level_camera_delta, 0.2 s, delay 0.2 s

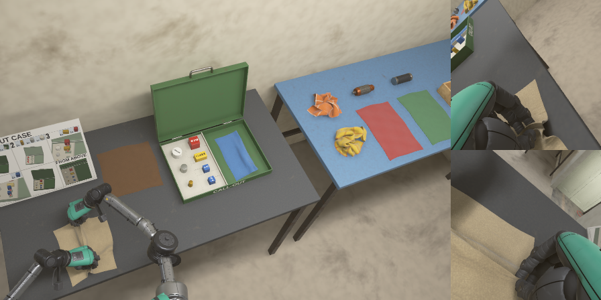R -418 1611 643, -6 100 -2, -93 -7 -37, 0, tips 16 44 122, 21 57 125, 4 54 125, -12 51 122, -28 53 110. L -347 1614 461, 6 100 2, -92 6 -38, 0, tips 16 -44 121, 21 -59 125, 4 -58 124, -13 -55 122, -28 -57 109. Base. Camera 1637, 10 83 54, 99 -12 0

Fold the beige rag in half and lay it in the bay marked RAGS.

R500472500t500509497i500492497m500498499r500501500l500500500 L500472500500500500500t501494498i500508497m500503499r500500500l500501500
